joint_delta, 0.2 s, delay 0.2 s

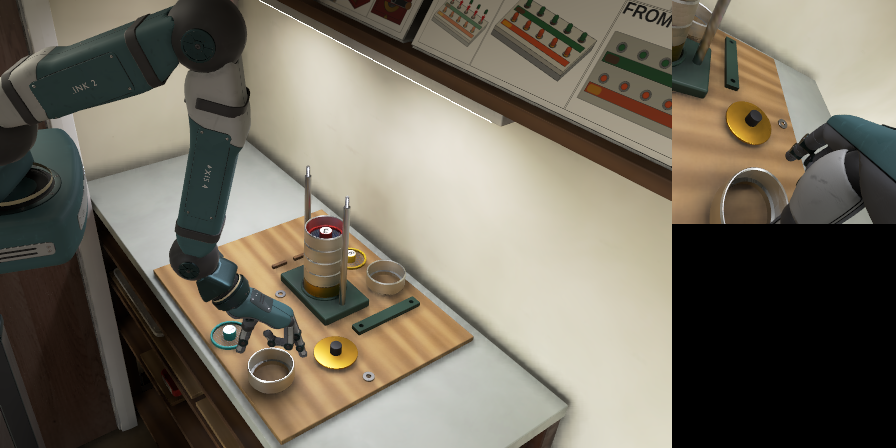R joints 21 59 135 -51 0, 416 -123 83, 0 0 -100, 93 -37 0, 65, tips 15 -7 124, 15 101 125, 7 43 74. Torso joints 876. Base. Camera 242 -935 928, 27 77 -57, 95 -31 3

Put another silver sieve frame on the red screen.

R508515491495496499t500500500i500500500m500500500 B500500500
